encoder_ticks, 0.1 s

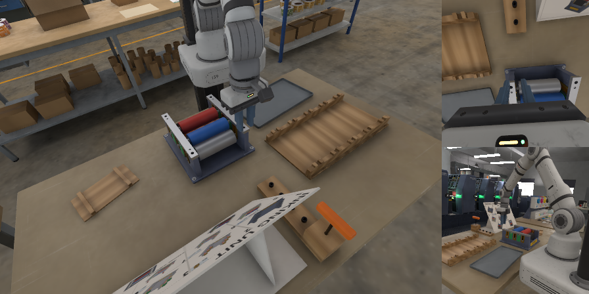R joints 9 30 106 0 45 -20, 570 -85 143, -1 0 -100, 19 -98 0, 24. Torso joints 568. Base. Camera 993 -272 552, -66 17 -73, 35 93 -9
2155,2391,3249,2046,2556,1817,24,568,0,0,2048

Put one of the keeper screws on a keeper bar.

2141,2459,3124,2047,2611,1831,24,568,0,0,2048
